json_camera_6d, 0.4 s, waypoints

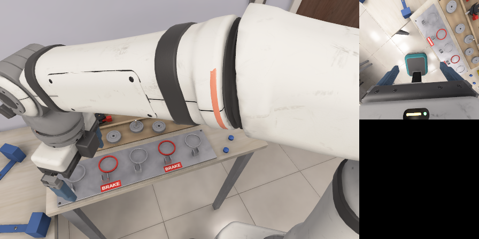R -192 96 432, -6 64 76, 19 -74 64, 110. Base. Camera 1594, 6 -65 -76
{"arm": {"position": [-0.192, 0.096, 0.432], "rotation": [-0.980, -0.185, 0.075, 0.189, -0.742, 0.643], "gripper": 0.110}, "base": [0.000, 0.000, 0.000]}

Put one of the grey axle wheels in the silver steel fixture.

{"arm": {"position": [-0.191, 0.097, 0.432], "rotation": [-0.980, -0.186, 0.074, 0.189, -0.741, 0.645], "gripper": 0.110}, "base": [0.082, -0.004, -0.251]}
